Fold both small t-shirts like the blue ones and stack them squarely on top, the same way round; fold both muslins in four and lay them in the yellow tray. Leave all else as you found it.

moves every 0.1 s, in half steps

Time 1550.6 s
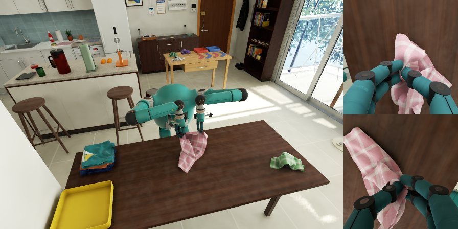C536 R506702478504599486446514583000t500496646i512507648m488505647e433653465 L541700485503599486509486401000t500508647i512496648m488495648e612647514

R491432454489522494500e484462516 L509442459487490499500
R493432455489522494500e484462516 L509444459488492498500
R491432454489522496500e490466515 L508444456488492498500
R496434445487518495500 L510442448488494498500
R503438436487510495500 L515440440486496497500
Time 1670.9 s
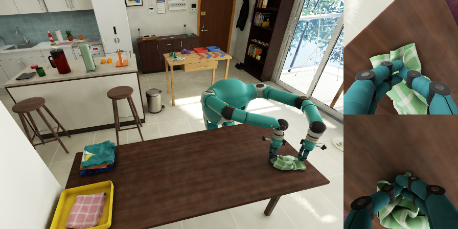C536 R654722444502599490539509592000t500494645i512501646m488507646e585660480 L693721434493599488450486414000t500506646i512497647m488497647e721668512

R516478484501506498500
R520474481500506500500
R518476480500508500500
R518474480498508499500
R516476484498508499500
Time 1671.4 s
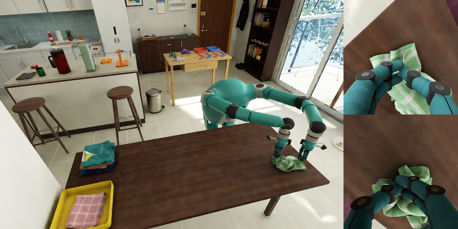C536 R659716439502599490545508589000t500494645i512501646m488507646e593660483 L693721434493599488450486414000t500506646i512497647m488497647e721668512

R512486491
R505496496
hold
hold
hold
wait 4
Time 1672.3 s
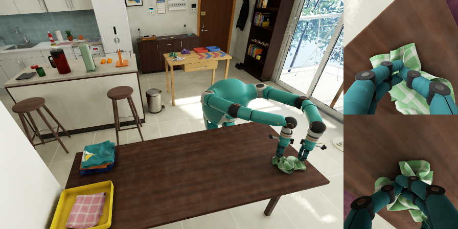C536 R660714438502599490547508588000t500494645i512501646m488507646e596660484 L693721434493599488450486414000t500506646i512497647m488497647e721668512

hold
hold
hold
hold
hold
hold
hold
hold
hold
hold
hold
hold
hold
Rt500511495
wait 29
R508510490
R512520482
R517526477
R516522479
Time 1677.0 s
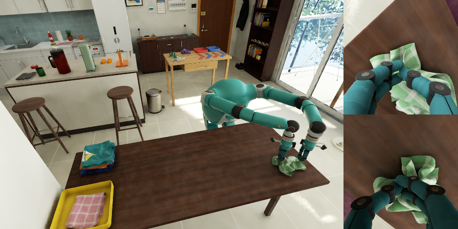C536 R663718434502599490547508588000t500494645i512501646m488507646e602664486 L693721434493599488450486414000t500506646i512497647m488497647e721668512

R509514487
hold
hold
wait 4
Rt500509496i500495498m500493497
Rt500498498i500506500m500502499
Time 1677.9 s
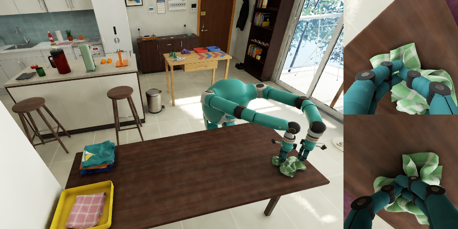C536 R664719433502599490547508588000t500494645i512501646m488507646e606666488 L693721434493599488450486414000t500506646i512497647m488497647e721668512

Rt500485500i500517501m500513500
Rt500482500i500522500m500518500
Rt500482501i500520501
hold
hold
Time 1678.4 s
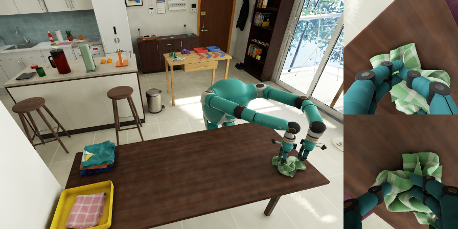C536 R664719433502599490547508588031t500475645i512523647m488524646e606666488 L693721434493599488450486414000t500506646i512497647m488497647e721668512

Ri500502500
hold
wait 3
R497494505502502501500
R488480514503506499500
R481466522504508500500
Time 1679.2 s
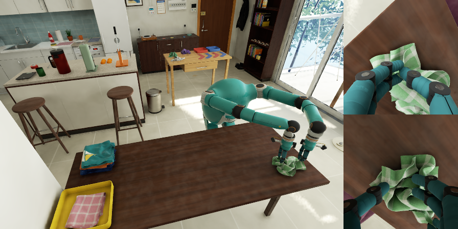C536 R662716435502600491550507587034t500474645i512525647m488525646e603664487 L694721434493599488450486414000t500506646i512497647m488497647e721668512

R478462524504510500500e455464487
R475472532507512499500e451468485
R464492544509520500500e431474480
R464506544509520500500
R479504525504512500500
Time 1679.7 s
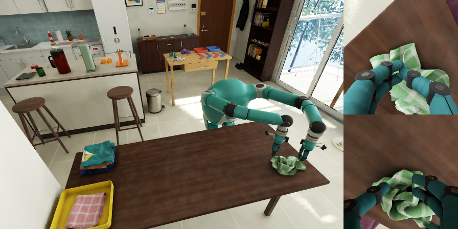C536 R654712445501600496561502579034t500474645i512525647m488525646e588657482 L693721434493599488450486414000t500506646i512497647m488497647e721668512

hold
hold
hold
hold
R488498500497492501500 L497480501496492498500
